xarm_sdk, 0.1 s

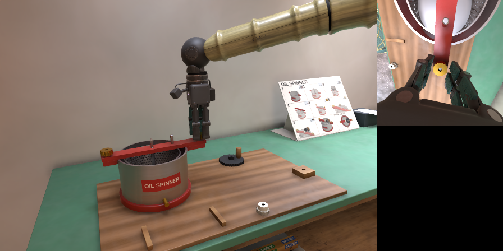R 874 -271 185, 0 0 -100, 90 -43 0, 39. Camera 300 163 410, 79 -54 -28, -58 -82 -5
arm.set_servo_cartesian([874.3, -270.8, 184.8, 180.0, 0.1, 64.7])
arm.set_gripper_position(296)

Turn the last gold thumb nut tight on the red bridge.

arm.set_servo_cartesian([874.6, -271.4, 184.3, 180.0, 0.1, 90.2])
